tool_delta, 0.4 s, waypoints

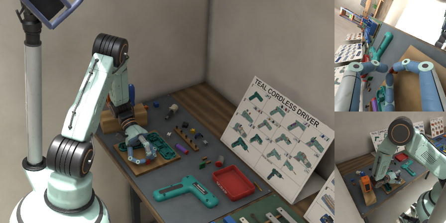R -71 1221 1338, 47 43 -77, -22 90 37, 15, tips 0 -14 131, 15 7 132, -15 7 132. Base. Camera 1263, 0 59 80, 100 0 0

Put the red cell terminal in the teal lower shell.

R500502501500500500485t500499500i496499498m504499498 B500500500
